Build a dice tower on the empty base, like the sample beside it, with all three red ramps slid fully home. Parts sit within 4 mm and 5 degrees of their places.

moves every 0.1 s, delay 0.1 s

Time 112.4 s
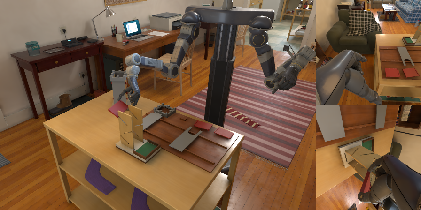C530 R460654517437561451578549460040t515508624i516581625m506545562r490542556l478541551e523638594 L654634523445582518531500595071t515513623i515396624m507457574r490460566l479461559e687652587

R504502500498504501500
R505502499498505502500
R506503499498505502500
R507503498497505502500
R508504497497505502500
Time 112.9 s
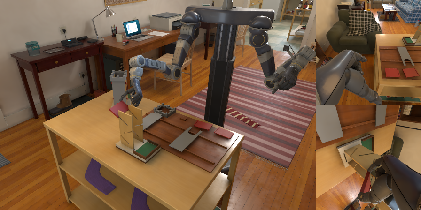C530 R462655516432557455573550453040t515508624i516581625m506545562r490542556l478541551e527642595 L654634523445582518531500595071t515513623i515396624m507457574r490460566l479461559e687652587

R510506495498504501500
R511507494499503501500
R512508493
R513509492
R513509491
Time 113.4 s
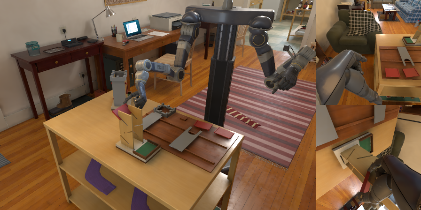C530 R467659512428555457569550448040t515508624i516581625m506545562r490542556l478541551e532645597 L654634523445582518531500595071t515513623i515396624m507457574r490460566l479461559e687652587

R513508491
R510506494
R508505496
R506504497
R505503497
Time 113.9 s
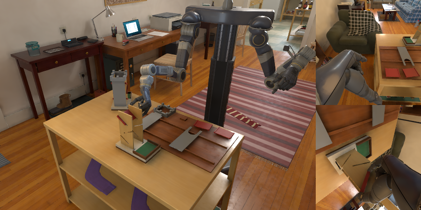C530 R473663508428555457569550448040t515508624i516581625m506545562r490542556l478541551e535646597 L654634523445582518531500595071t515513623i515396624m507457574r490460566l479461559e687652587

hold
R501500500
hold
hold
hold
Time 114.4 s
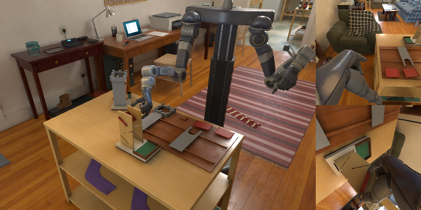C530 R474664507428555457569550448040t515507624i515581625m506545562r490542556l478541551e535646597 L654634523445582518531500595071t515513623i515396624m507457574r490460566l479461559e687652587

Rt501518499i501483498
Rt500506500i500494500
Rt500499500i500501500
Rt500498500i500502500
Rt500497500i500503500
Rt500497500i500504500
Rt500495500i500508500m500499505r500500503l500500503
Rt500498500m500498507r500499504l500499503
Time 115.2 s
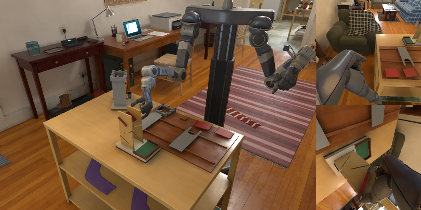C530 R474664507428555457569550448047t515503624i515585626m506545563r490542556l478541551e535646597 L654634523445582518531500595071t515513623i515396624m507457574r490460566l479461559e687652587

Rt500501500m500498507r500498507l501498506
Rt500502500m500500506
R501499503m500500505r500501503l500500503
R506494510r500500502l500500502
R512489518r500500502
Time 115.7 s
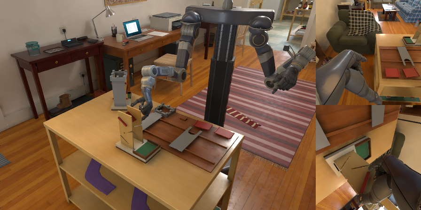C530 R475664508428555457569550448049t515502624i515591626m506543573r490541564l478540558e536647598 L654634523445582518531500595071t515513623i515396624m507457574r490460566l479461559e687652587

R514487519
R512490517l501500501
R507494510
hold
hold
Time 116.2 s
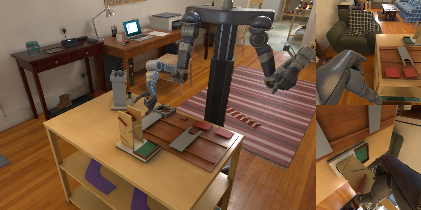C530 R480659515428555457569550448049t515502624i515591626m506543574r490541566l479539559e538650601 L654634523445582518531500595071t515513623i515396624m507457574r490460566l479461559e687652587

R499500501
R501500502t500499500i500502500
R513502503498505499500
R526505503496510498500
R536507503495514498500t500499500
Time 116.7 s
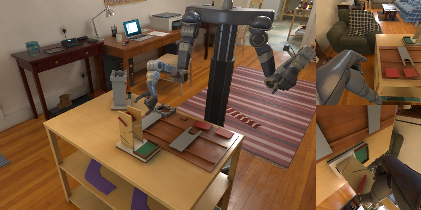C530 R484660516427555460567548443051t515501624i515592626m506543574r490541566l479539560e542653604 L654634523445582518531500595071t515513623i515396624m507457574r490460566l479461559e687652587

R542508504494516497500e527512518
R544508504494517497500
R543509504494517497500
R542509504493517497500
R542509505493517496500
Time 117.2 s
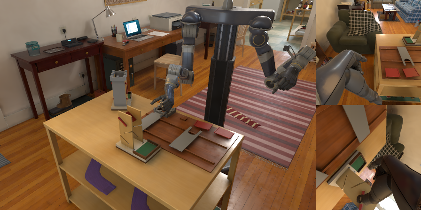C530 R507665518420556477549538421052t515501624i515593626m506543574r490541566l479539560e554658615 L654634523445582518531500595071t515513623i515396624m507457574r490460566l479461559e687652587

R543508504494517496500
R543509504494517497500
R542509504494517497500
R542509505494517496500
R542508504494517496500
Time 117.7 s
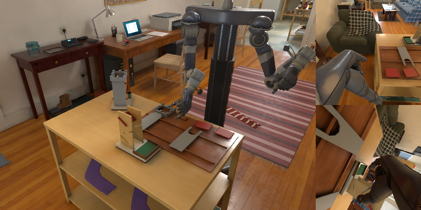C530 R530670521419559496523525406052t515501624i515593626m506543574r490541566l479539560e559659617 L654634523445582518531500595071t515513623i515396624m507457574r490460566l479461559e687652587

R542508504494517497500
R542508504493517497500
R541509505493517496500
R541508505494517496500
R542508504494517496500
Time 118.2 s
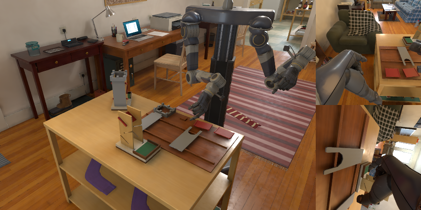C530 R553675523425564514493513401052t515501624i515593626m506543574r490541566l479539560e566656611 L654634523445582518531500595071t515513623i515396624m507457574r490460566l479461559e687652587

R542508504494517497500
R541508505494517497500
R541508505494517496500
R540510505494516496500
R533516505494514497500
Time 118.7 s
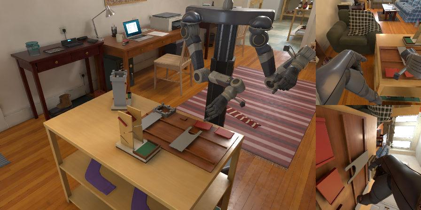C530 R579681526436571530460503408052t515501624i515593626m506543574r490541566l479539560e580648601 L654634523445582518531500595071t515513623i515396624m507457574r490460566l479461559e687652587

R524523506495512497500
R511526506498507498500
R500524505
R496514503
R498504501499500499500
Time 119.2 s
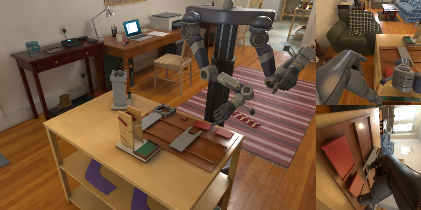C530 R585692529442574534450500413052t515501624i515593626m506543574r490541566l479539560e584644599 L654634523445582518531500595071t515513623i515396624m507457574r490460566l479461559e687652587

hold
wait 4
R499499501
hold
hold
R496510503
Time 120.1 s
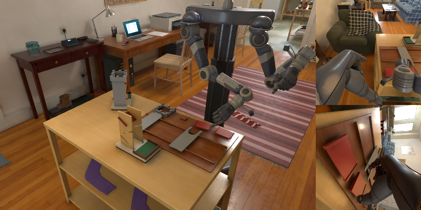C530 R585692528442574533450500413052t515501624i515593626m506543574r490541566l479539560e584645599 L654634523445582518531500595071t515513623i515396624m507457574r490460566l479461559e687652587

R493520504
R492523504
R493519504500501500500
R496511503
R499503501500500500500
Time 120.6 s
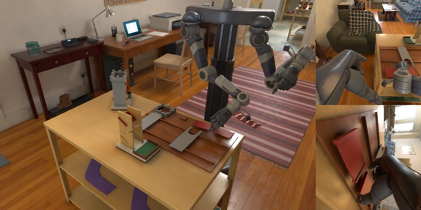C530 R582702530442574534449500414052t515501624i515593626m506543574r490541566l479539560e582645599 L654634523445582518531500595071t515513623i515396624m507457574r490460566l479461559e687652587

R500500501
Rt500504500i500497500
Rt500505500i500496500
Ri500496500
Rt500504500i500496500
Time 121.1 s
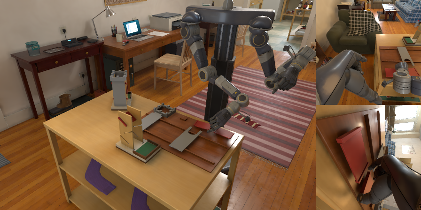C530 R582702530442574534449500414046t515505624i515589626m506543574r490541566l479539560e582645599 L654634523445582518531500595071t515513623i515396624m507457574r490460566l479461559e687652587

Rt500504500i500496500
Rt500504500i500496500
Rt500504500i500496500
Rt500499500i500499500
Rt500508500i500492500m500500499r500500499l500500499
Rt501517499i501484499m500500497r500500497l500500497
Rt502523497i502479497
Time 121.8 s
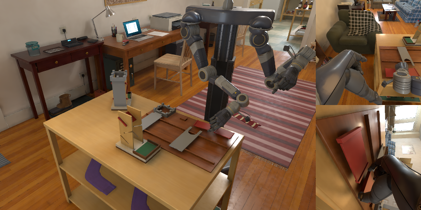C530 R582702530442574534449500414038t515510625i515584626m506543572r490541564l479539558e582645599 L654634523445582518531500595071t515513623i515396624m507457574r490460566l479461559e687652587

Rt501521497m500500497r500500497l501500497
Rt501523497i502477497m500500497r500500497
Rm500500497l501501498
Rm500500497r500500497l500500498
R500497501
R500488501i501478497m500500497r500501497l500500498
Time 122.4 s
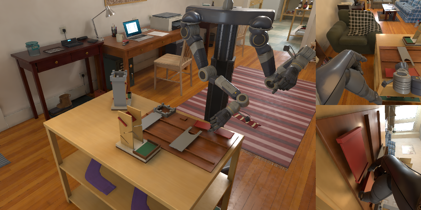C530 R582702530442574534449500414038t515510624i516583625m506543567r490541560l479540554e582645599 L654634523445582518531500595071t515513623i515396624m507457574r490460566l479461559e687652587

R499477502
R499467502e500504506
R498461503500499500500t502523497m500501498r500501498l500501499
R491459510501496501500
R481460520503493501500
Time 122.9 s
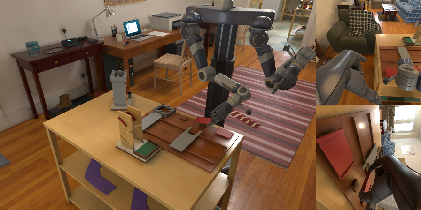C530 R581684531441574533452500412038t515510624i514583625m506544564r490542556l478541552e580649604 L654634523445582518532500595071t515513623i515396624m507457574r490460566l479461559e687652587

R473466529504490502500m500501499r500501499l500501499
R468471534504488502500
R464475534505486502500
R462478531505485503500
R459481526505484503500
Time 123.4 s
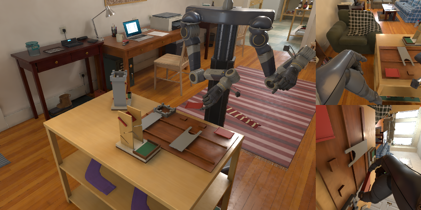C530 R565670546433571524471506404039t515510624i514583625m506545563r490543556l478542551e565659621 L654634523445582518532500595071t515513623i515396624m507457574r490460566l479461559e687652587

R456485520506483503500
R453490513506483503500
R452495508506483503500
R452498504506483503500
R452499502506483503500
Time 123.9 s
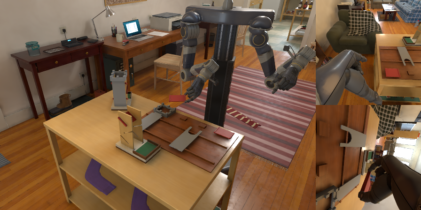C530 R537664553424565507505517402039t515510624i514583625m506545563r490543556l478542551e555662639 L654634523445582518531500595071t515513623i515396624m507457574r490460566l479461559e687652587

R451499501505482503500
R451500501505482503500
R451500501506482502500
R451499500506482502500
R451499500505482503500t500523497i503478497
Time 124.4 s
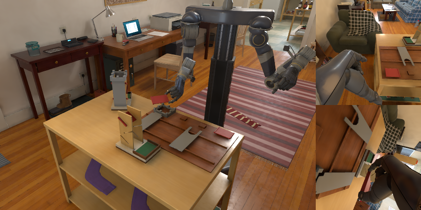C530 R513664552422562490533527410039t515510624i514583625m506545563r490543556l478542551e557662642 L654634523445582518531500595071t515513623i515396624m507457574r490460566l479461559e687652587

R452500500505482503500
R452501498506482503500
R451503494506482503500
R451506488506482503500e485490446
R452508483506482502500
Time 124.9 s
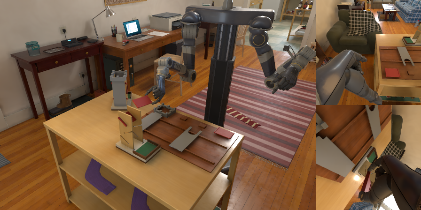C530 R486665549426560472558538428039t514510624i516583625m506545563r490543556l478542551e554660620 L654634523445582518531500595071t515513623i515396624m507457574r490460566l479461559e687652587

R455510478505483502500
R457512474504485503500t503523497i501478497
R460514471504487503500
R463515469505488502500
R469516468504489502500
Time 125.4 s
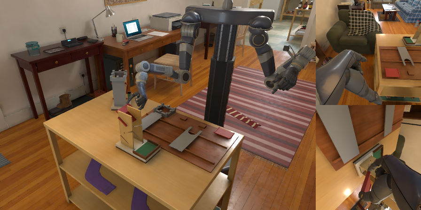C530 R462672533434561457574546451039t515510624i516583625m506545563r490543556l478542551e536648599 L654634523445582518531500595071t515513623i515396624m507457574r490460566l479461559e687652587

R477516469503490502500
R491515474502494502500
R502512479501498501500
R506507488
hold
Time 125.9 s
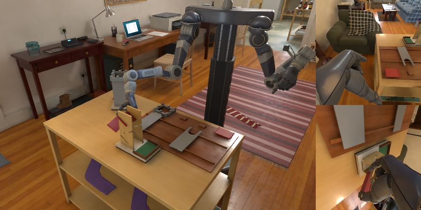C530 R455680519438562452579549462039t515510624i516583625m506545563r490543556l478542551e527640593 L654634523445582518531500595071t515513623i515396624m507457574r490460566l479461559e687652587

hold
hold
hold
hold
R501500501
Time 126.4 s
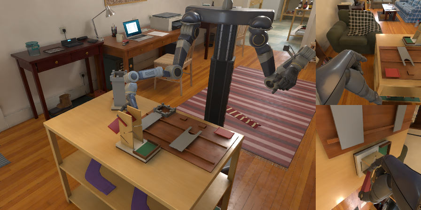C530 R455680518438562452578549462039t515510624i516583625m506545563r490543556l478542551e527641593 L654634523445582518531500595071t515513623i515396624m507457574r490460566l479461559e687652587

hold
hold
hold
R500500500499498500500
R501501499498497500500
R502502499
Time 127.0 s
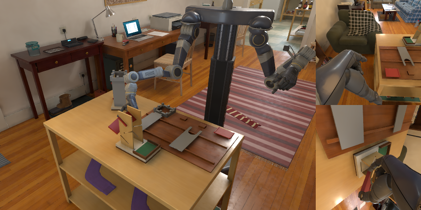C530 R456681518439561450579549463039t515510624i516583625m506545563r490543556l478542551e527641593 L654634523445582518531500595071t515513623i515396624m507457574r490460566l479461559e687652587

R504503498
R506503497
R506503498
R504501501
R503500503e504500498
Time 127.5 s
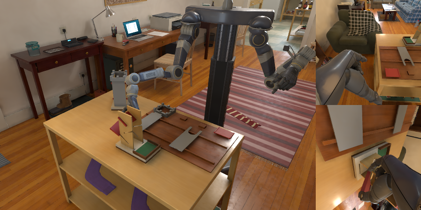C530 R458682517439561449579549463039t515510624i516583625m506545563r490543556l478542551e529641593 L654634523445582518531500595071t515513623i515396624m507457574r490460566l479461559e687652587

R503500502500501500500t503523497i501478497
R504501501499502501500
R504501501499503501500
R504501500498503501500
R505502499498504502500
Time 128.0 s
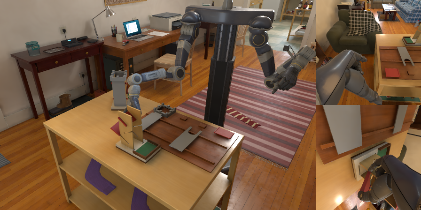C530 R460683517437560451577549460039t516510624i514583625m506545563r490543556l478542551e532643594 L654634523445582518531500595071t515513623i515396624m507457574r490460566l479461559e687652587

R506503499498505502500
R507504498498505502500
R508504497497505502500
R510505496498504501500t500523497
R511507494498503501500
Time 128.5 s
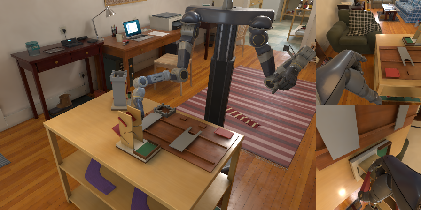C530 R464685515431556455572550451039t516510624i514583625m506545563r490543556l478542551e538647596 L654634523445582518531500595071t515513623i515396624m507457574r490460566l479461559e687652587

R512508492
R513509492
R513508491
R513508492
R510507493
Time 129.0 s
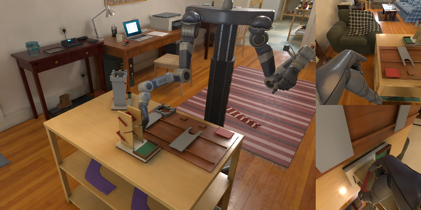C530 R470690510429555455571550449039t516510624i514583625m506545563r490543556l478542551e542648597 L654634523445582518531500595071t515513623i515396624m507457574r490460566l479461559e687652587

R508505495
R506504497
R505503497
R503502499
Rt500523497i503478497
